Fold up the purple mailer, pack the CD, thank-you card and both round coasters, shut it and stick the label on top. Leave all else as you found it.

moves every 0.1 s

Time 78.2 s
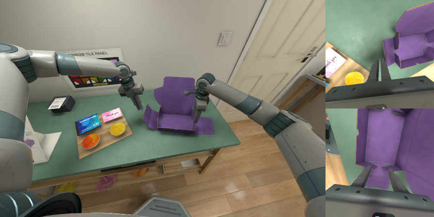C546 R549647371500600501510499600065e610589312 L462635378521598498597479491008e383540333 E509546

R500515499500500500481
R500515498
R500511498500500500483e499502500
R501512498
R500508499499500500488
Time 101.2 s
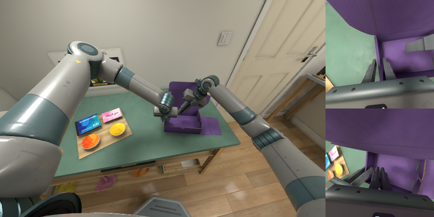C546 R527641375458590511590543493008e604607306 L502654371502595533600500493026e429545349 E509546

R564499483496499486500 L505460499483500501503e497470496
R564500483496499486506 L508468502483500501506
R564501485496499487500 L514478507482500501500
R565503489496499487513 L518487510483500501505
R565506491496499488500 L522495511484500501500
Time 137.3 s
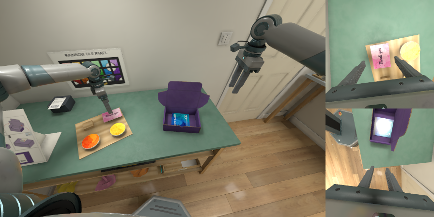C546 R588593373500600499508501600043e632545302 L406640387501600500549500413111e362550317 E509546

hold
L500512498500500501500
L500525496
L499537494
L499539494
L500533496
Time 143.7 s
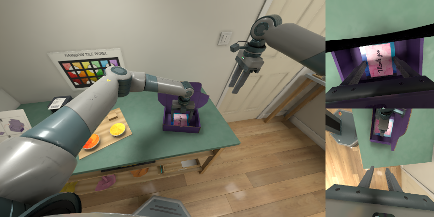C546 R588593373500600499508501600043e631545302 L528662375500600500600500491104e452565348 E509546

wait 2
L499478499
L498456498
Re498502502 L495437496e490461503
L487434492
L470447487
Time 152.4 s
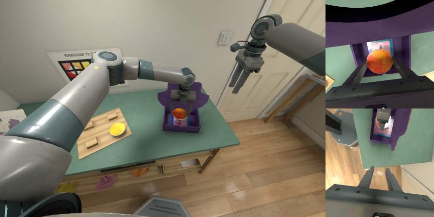C546 R588593373500600499508501600043e631545302 L524643373499600499600501491095e446552349 E509546

hold
L501499499
L499499499
hold
hold
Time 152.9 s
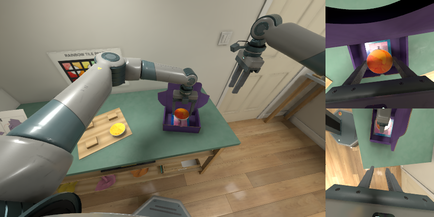C546 R588593373500600499508501600043e631545302 L528643374500600500600500491095e449553349 E509546

hold
L498499499
L497499499
hold
hold
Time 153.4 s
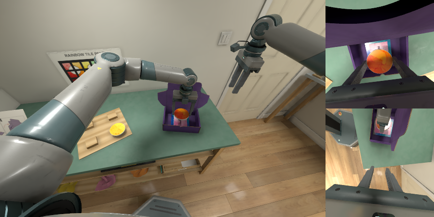C546 R588593373500600499508501600043e631545302 L527643374500600500600500491095e449553349 E509546

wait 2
L499509501
L499521503
L499537503
L500545502e509529497
L499542500
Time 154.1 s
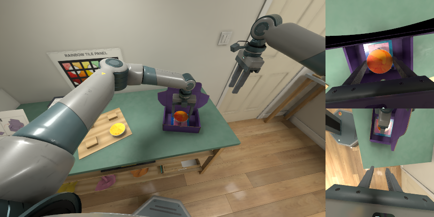C546 R588593373500600499508501600043e631545302 L527650375500600499600500491095e450559349 E509546

L499532499
L499519499
hold
hold
L499500499501500500515
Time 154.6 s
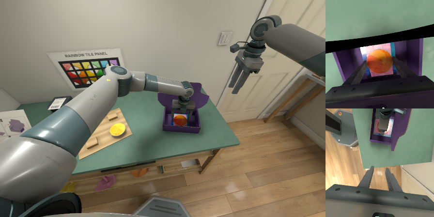C546 R588593373500600499508501600043e631546302 L527662375500600500600500491095e452565348 E509546

hold
hold
hold
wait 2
L499477499
L498455499
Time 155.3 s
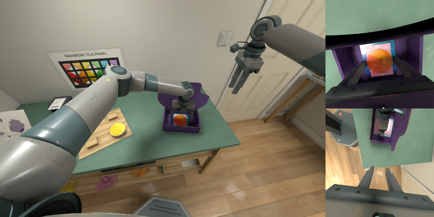C546 R588594373500600499508501600043e631546302 L527661374499600500600501491110e452564348 E509546

L494438497e488462504
Re497504503 L486437493e481460503
L468451490e464465502
Re498498501 L451467488499500500503
L437483487
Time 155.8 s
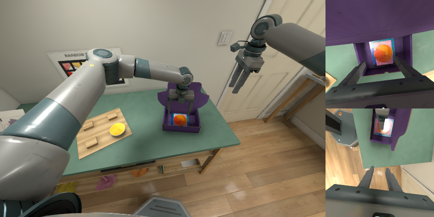C546 R588593373499600499508501600043e631545302 L520640373500600501600500491113e440549349 E509546

L431492487
L428497487e433495493
L428499487e435496490
L428500486e434495486
L428501487
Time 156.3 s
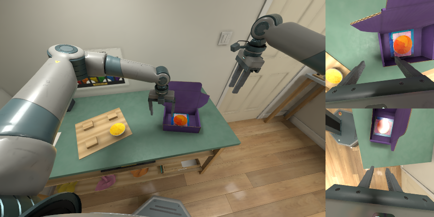C546 R588593373500600499508501600043e631544302 L493638368500600501600500491113e414546346 E509546

L428501487
L428501487499500500503
L428501487e439499473
L429500487
L429500487
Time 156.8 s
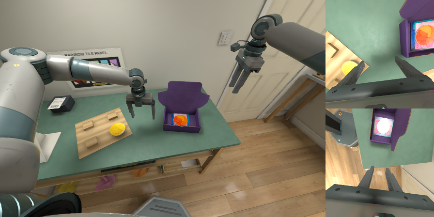C546 R588592373500600499508501600043e631544302 L468638364501600500600500491116e388545336 E509546

L429500487
L429500487500500501500
L429500487500500501503e447503458
L430501487e450502456
L433501488e456502457
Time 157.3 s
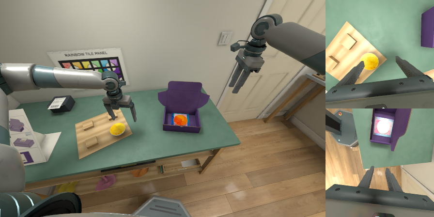C546 R588593373500600499508501600043e632544302 L437639359500600500600500491119e365546319 E509546

L451501491
hold
L489499497
hold
hold
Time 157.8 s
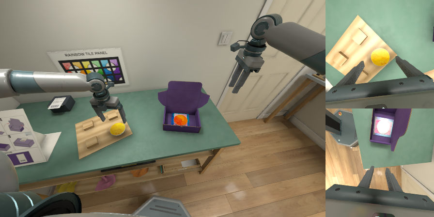C546 R588592373500600499508501600043e632544302 L425639357500600500600500491119e357546311 E509546

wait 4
L501499499
hold
L502499499
hold
hold
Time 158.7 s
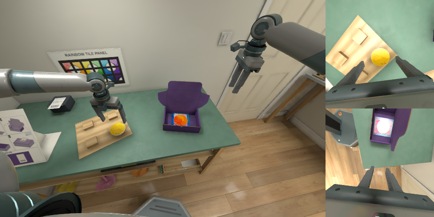C546 R588592373500600499508501600043e632544302 L425639357500600500600500491119e357546311 E509546

L501499499
hold
hold
L500512497
L500525496
L500536494500499500500
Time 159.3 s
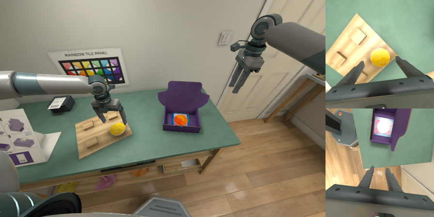C546 R588592373500600499508501600043e632544302 L425643356500600500600500491119e358548312 E509546

L500538495
L500534496
L500527497
L500521498
L500517498
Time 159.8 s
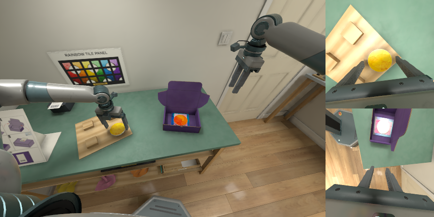C546 R588592373500600499508501600043e632544302 L425656355500600500600500492119e359554313 E509546

L500512498
hold
hold
hold
hold
L500499499500500500470
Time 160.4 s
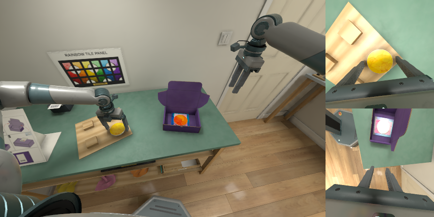C546 R588592373500600499508501600043e632544302 L425658355500600500600500492119e359555314 E509546

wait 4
L501499499500500500492
hold
hold
Re498500502 L507479501e504489504
L516461503e508481508
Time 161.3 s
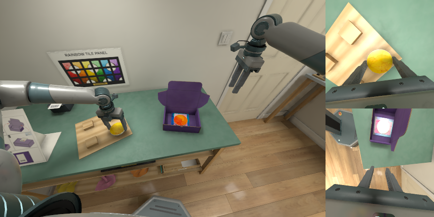C546 R588592373500600499508501600043e632544302 L426656355500600500600500492095e360555314 E509546

L532453507e518478518
L547458510e531480530
Re499503502 L559469513e544485539
L566479515e551489543
L569487515e556495543
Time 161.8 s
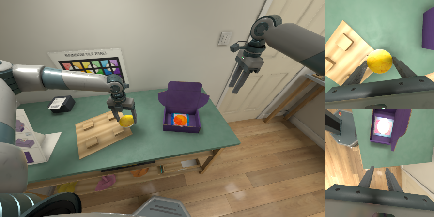C546 R588593373500600499508501600043e632545302 L445643360499600500600501492095e371548324 E509546

L570491515e560497541
L571493515e562498538
L571495514e562499534
L571495514
L571497514
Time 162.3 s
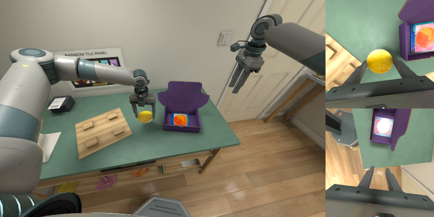C546 R588593373500600499508501600043e631545302 L470641366499600499600501492095e394546339 E509546

L571498512
L571499511e568506521
L571500509e568506517
L571500509e568506513
L571501508e570508510
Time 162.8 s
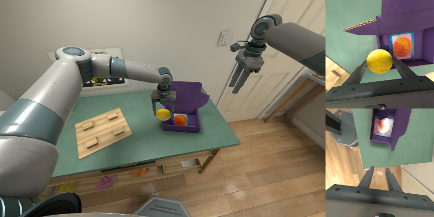C546 R588592373500600499508501600043e631544302 L501641371499600499600501492095e420547348 E509546

L571502507
L572503505
L568504504
L550503502
hold
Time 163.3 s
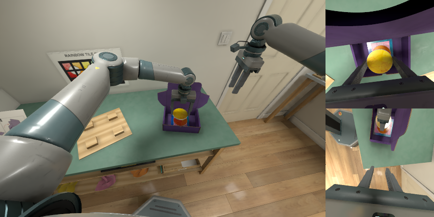C546 R588593373500600499508501600043e631545302 L526643374499600499600501492095e446552349 E509546

hold
L501498500501500499500
hold
hold
hold
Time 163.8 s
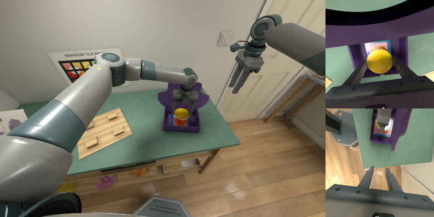C546 R588593373500600499508501600043e631545302 L528643374500600500600500492095e449553349 E509546

L499499499
L497499499
hold
L497499499
hold
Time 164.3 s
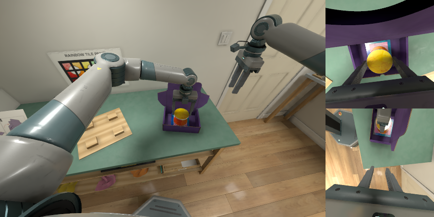C546 R588593373500600499508501600043e631545302 L527643374500600500600500492095e449553349 E509546

hold
L499509501
L499520503e506512499
L499533503
L499539502
L499536500
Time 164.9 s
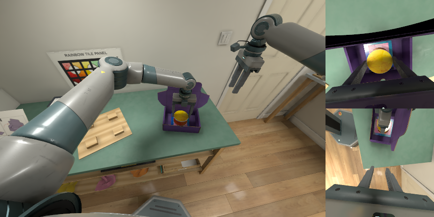C546 R588593373500600499508501600043e631545302 L527651375500600500600500492095e450557349 E509546

L499528499
L499517499
hold
hold
L499500499500500500515
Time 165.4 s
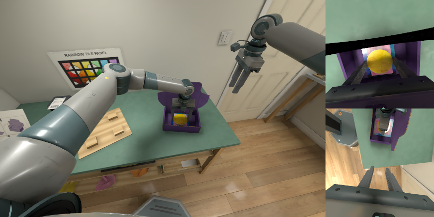C546 R588592373500600499508501600043e631545302 L527659375500600500600500492095e451562348 E509546

hold
hold
hold
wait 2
R480498505501500500500 L499486499500500497500
R461496511 L498475498500500493488
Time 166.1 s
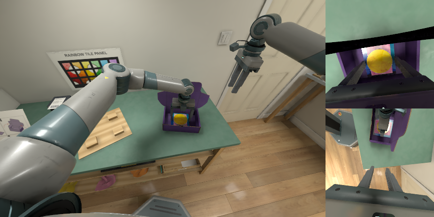C546 R585592373499600500508500600043e630545303 L527657375501600500600499492110e450562348 E509546

R444495517 L497472499499500488500
R438495519501500499500e459496533 L494478498498500483460e455497503
R436495519502501499500e456494532 L495485498498500480500
R437495519e455492529 L496491498498500478475
R437496518502501500500 L497495498498500478500
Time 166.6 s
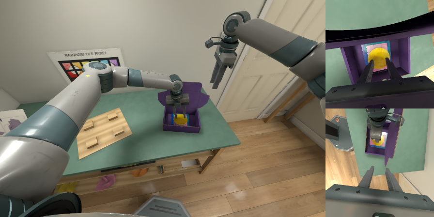C546 R562591381500600501508499600043e616543314 L526650375524597498597476492044e434561349 E509546

R437496518 L497499499498500477485
R437496519502500500500 L497501499498500477500
R437495519502500500500 L497503499498500477471
R437495519502500500500 L498503499498500477500
R440495517502500500500 L498503499498500479500
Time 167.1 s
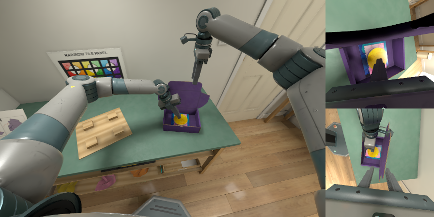C546 R538590389500600503509497600043e596541324 L526651374552585495585447493000e416572345 E509546

R457496512 L498502500499500484500
R476498506
hold
R499499499
hold
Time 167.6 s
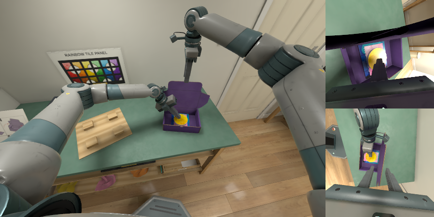C546 R529589391501600504509496600043e585540327 L525652375561579495578438493000e409579342 E509546

hold
hold
hold
R500499499 L501499498
hold
hold
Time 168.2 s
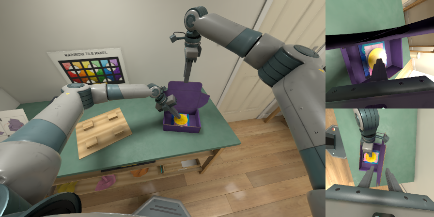C546 R529589391500600504509496600043e585540327 L525652375561579495578438493000e409579342 E509546

L501498499
hold
hold
R501513502498500500500 L501504498
R502526505496499501495e488513506 L501508497
R502535505e491518505 L501513496500499500500
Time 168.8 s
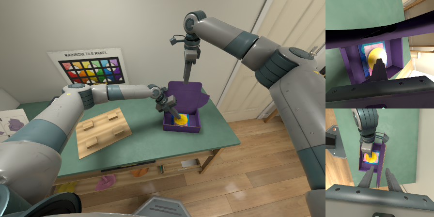C546 R529594393500600501508499600038e584542328 L526653374561579495578438493000e410580342 E509546

R501534503 L501513497
R501524500499500500500 L501510497
hold
hold
R501501499500500500491
